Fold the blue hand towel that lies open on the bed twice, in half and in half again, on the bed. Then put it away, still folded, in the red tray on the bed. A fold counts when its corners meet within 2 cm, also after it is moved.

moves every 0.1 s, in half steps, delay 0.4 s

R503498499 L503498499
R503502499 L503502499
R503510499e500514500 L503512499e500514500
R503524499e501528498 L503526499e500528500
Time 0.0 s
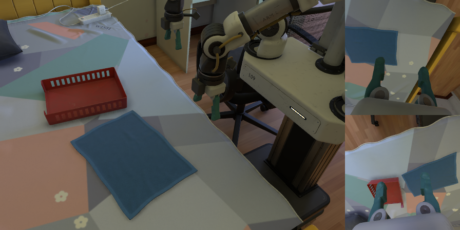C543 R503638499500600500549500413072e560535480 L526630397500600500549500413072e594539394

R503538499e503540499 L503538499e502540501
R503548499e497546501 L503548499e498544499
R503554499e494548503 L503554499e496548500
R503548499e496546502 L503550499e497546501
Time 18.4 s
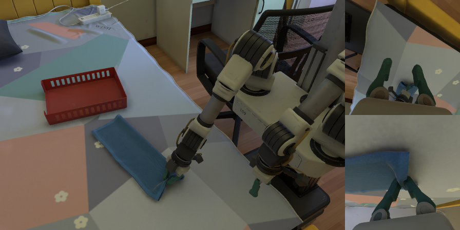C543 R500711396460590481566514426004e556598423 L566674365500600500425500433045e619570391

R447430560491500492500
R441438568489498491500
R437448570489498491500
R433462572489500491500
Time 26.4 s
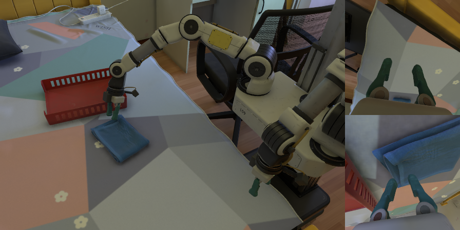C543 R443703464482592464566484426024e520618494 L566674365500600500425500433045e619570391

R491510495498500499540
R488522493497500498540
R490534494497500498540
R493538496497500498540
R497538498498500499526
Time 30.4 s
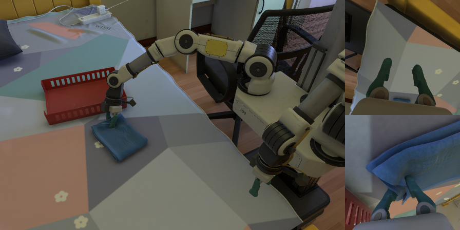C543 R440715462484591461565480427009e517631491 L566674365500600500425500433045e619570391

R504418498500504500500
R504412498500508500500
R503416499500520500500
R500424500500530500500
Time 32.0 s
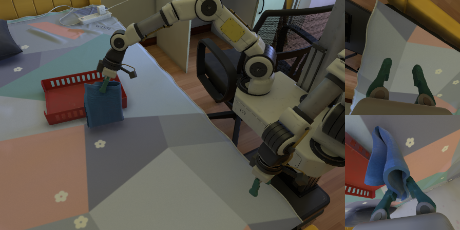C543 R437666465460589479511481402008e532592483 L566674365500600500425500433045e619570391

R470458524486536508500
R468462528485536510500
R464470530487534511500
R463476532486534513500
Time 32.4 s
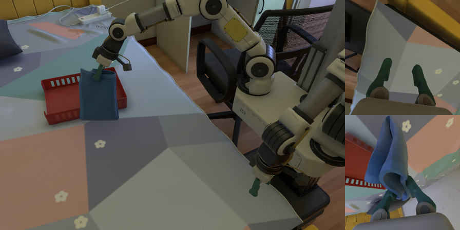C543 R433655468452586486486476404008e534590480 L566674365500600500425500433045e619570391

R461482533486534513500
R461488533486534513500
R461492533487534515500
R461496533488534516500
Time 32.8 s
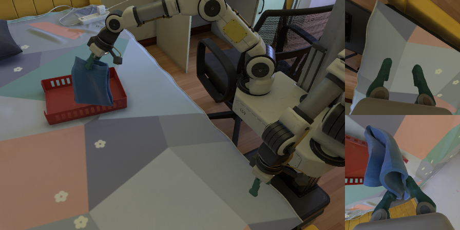C543 R425648474444582490465466413008e532592480 L566674365500600500425500433045e619570391

R461500533488534516500
R461504533489534515500
R462508534490536517500
R463510532490536517500
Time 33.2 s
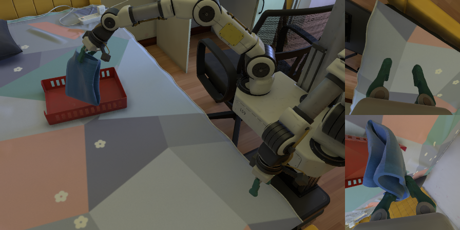C543 R418647480436577496451455425008e529595479 L566674365500600500425500433045e619570391

R463512532492534518500
R463514532492534518500
R464514530492532518500
R466516527492530518500
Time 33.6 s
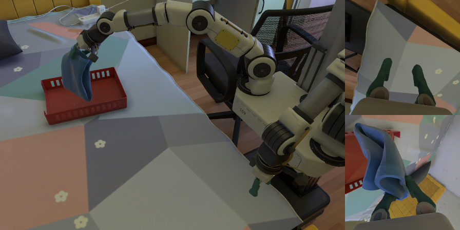C543 R409648488428569508440443444008e523603476 L566674365500600500425500433045e619570391

R471514523493520517500
R477512517495508513500
R489506512498502508500
hold
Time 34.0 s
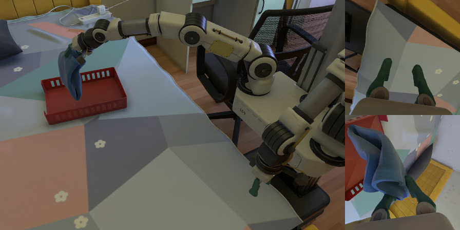C543 R401651494423561521436433462008e518615473 L566674365500600500425500433045e619570391

hold
hold
hold
hold
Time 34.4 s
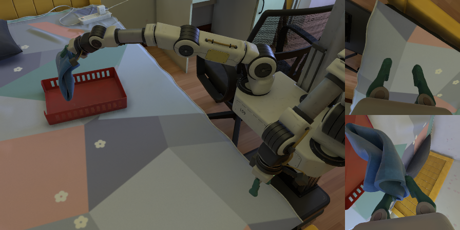C543 R397654497421556524439427468008e516621475 L566674365500600500425500433045e619570391

hold
hold
R503496499
hold
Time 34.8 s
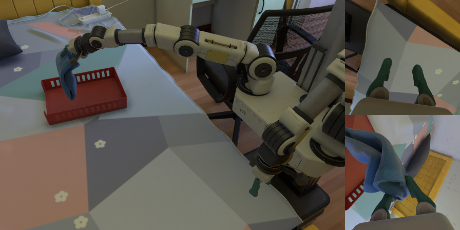C543 R397654498421556524439427468008e516621475 L566674365500600500425500433045e619570391

hold
hold
hold
hold
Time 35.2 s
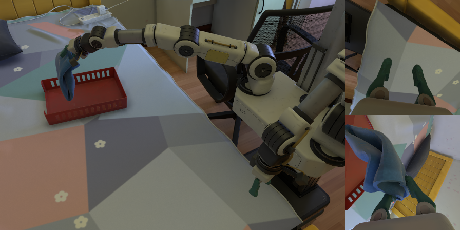C543 R397654498421556524439427468008e516621475 L566674365500600500425500433045e619570391

hold
hold
hold
hold
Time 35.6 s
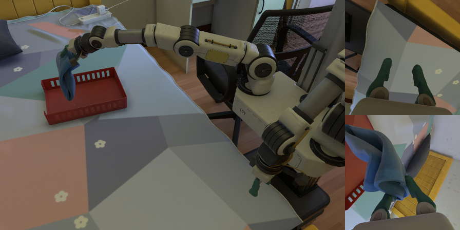C543 R397654498421556524439427468008e516621475 L566674365500600500425500433045e619570391

hold
hold
hold
hold
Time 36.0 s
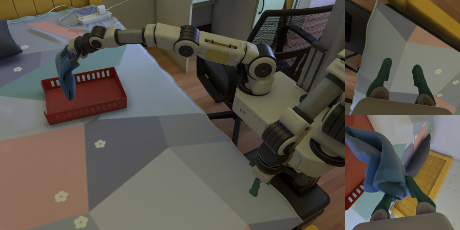C543 R397654498421556524439427468008e516621475 L566674365500600500425500433045e619570391

hold
hold
hold
hold
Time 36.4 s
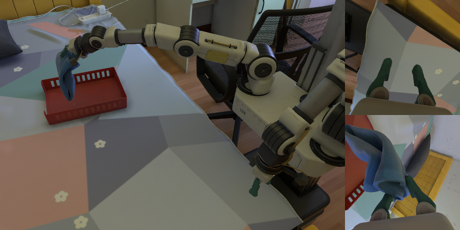C543 R397654498421556524439427468008e516621475 L566674365500600500425500433045e619570391

hold
R503514499
R501532498
R501552498
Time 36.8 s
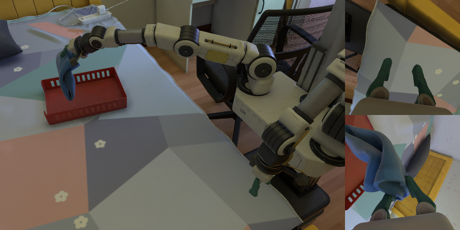C543 R397654498421556524439427468008e516621475 L566674365500600500425500433045e619570391

R501560498500500500500
R503568499
R504568500500500500500
R513562505504500493500
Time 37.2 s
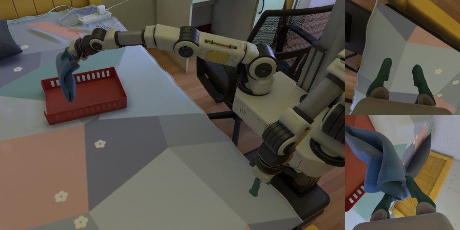C543 R396659497421556524439427468008e515624475 L566674365500600500425500433045e619570391

R524554511510500483500
R533546514512500475500
R538544517515502469500
R544544520517502466500
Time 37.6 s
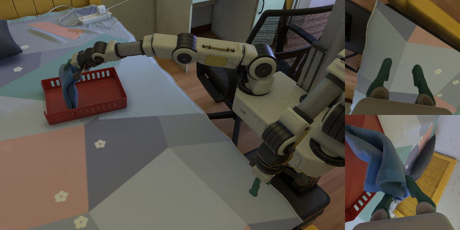C543 R397673498421556525438428468008e514630474 L566674365500600500425500433045e619570391

R547546522517500466500
R551550524515498465500
R552550525512498463500
R553552528509498464500
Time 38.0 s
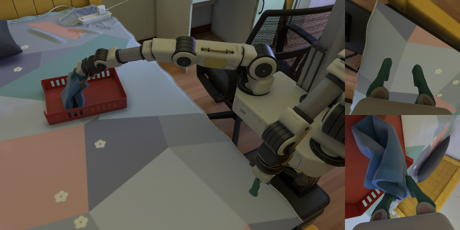C543 R403683501432567531427443462008e514632474 L566674365500600500425500433045e619570391

R554550526505498466500
R558550528504498468500
R556544527502498469500
R551538524500498472500
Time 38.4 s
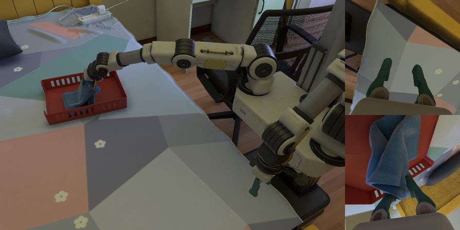C543 R411692505447577536417464457007e514633475 L566674365500600500425500433045e619570391

R545532521498500476500
R538526517498500480500
R528516511499500486500
R517506507
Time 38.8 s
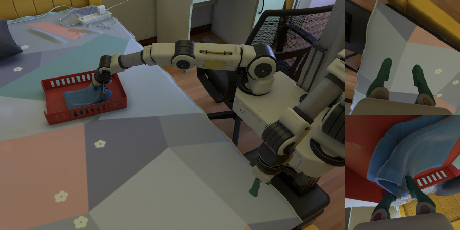C543 R423704511467587538412486454007e514636478 L566674365500600500425500433045e619570391

R508500502500500496500
hold
R503498499
hold
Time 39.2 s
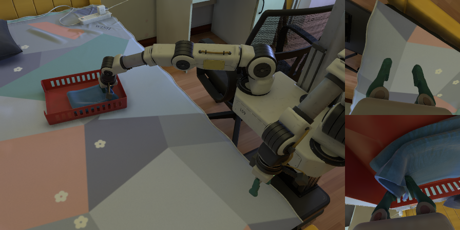C543 R429709515477590536411496454007e514638480 L566674365500600500425500433045e619570391

hold
hold
hold
hold
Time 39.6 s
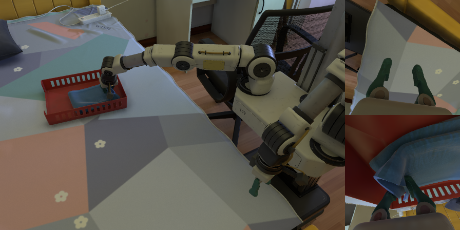C543 R429709515479591536411497454007e514639480 L566674365500600500425500433045e619570391

hold
R503496499500500500538
hold
R503494499
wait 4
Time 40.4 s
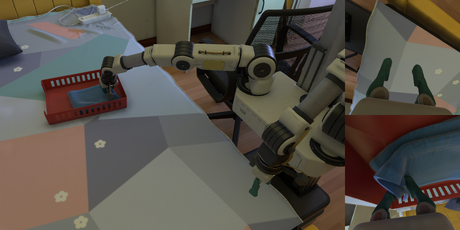C543 R429709515478591536411497454007e514639480 L566674365500600500425500433045e619570391

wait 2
R502494501
R505492503
R513488505
R518484505
R515474506
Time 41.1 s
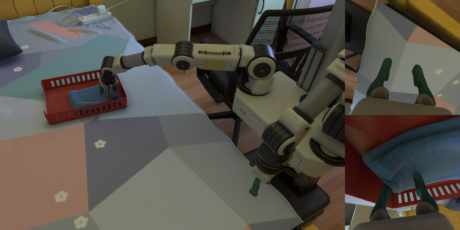C543 R430709515479591536411497454045e514638480 L566674365500600500425500433045e619570391

R511460504
R509442500
R511424493e513436494
R517408487497500501500e520420493
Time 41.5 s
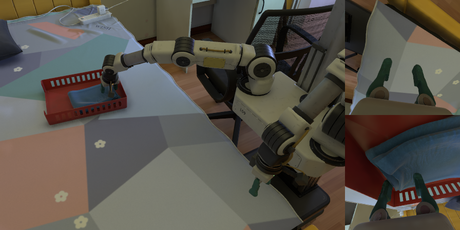C543 R432707516478591536411497454045e514631479 L566674365500600500425500433045e619570391

R526398478495500501500e530406492
R535396471487500502500e540404495
R539402467484500504500
R539414467484500504500
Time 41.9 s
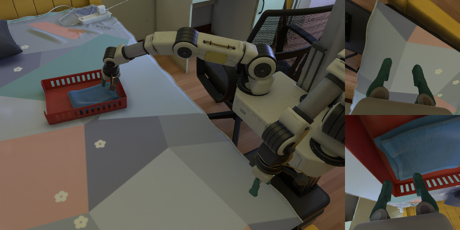C543 R433697516478591536411497454045e516622478 L566674365500600500425500433045e619570391

R535432471487498502500
R529446477488498500500
R521464484491500500500
R510482490
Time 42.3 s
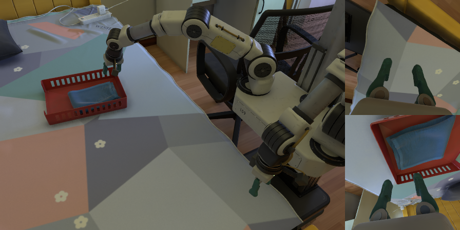C543 R440675510475593528412490454045e526599476 L566674365500600500425500433045e619570391

hold
hold
R502498501
hold
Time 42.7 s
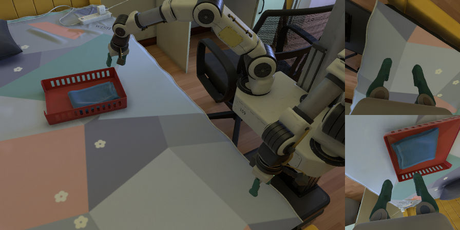C543 R445666506474594522412486454045e531593476 L566674365500600500425500433045e619570391

hold
hold
hold
hold
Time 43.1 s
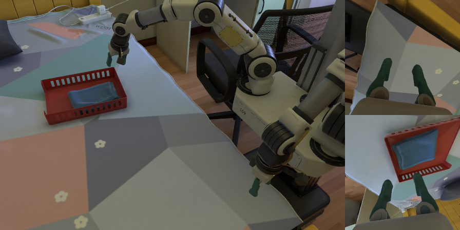C543 R445666505474594522412487454045e531592476 L566674365500600500425500433045e619570391

hold
hold
hold
hold
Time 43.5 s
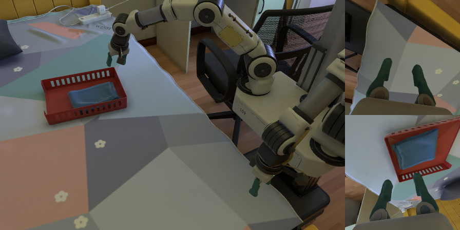C543 R445666506474594522412487454045e531593476 L566674365500600500425500433045e619570391

hold
hold
hold
hold
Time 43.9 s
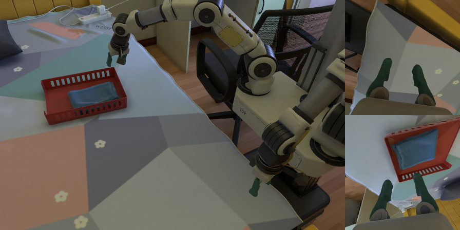C543 R445666506474594522412487454045e531593476 L566674365500600500425500433045e619570391

done
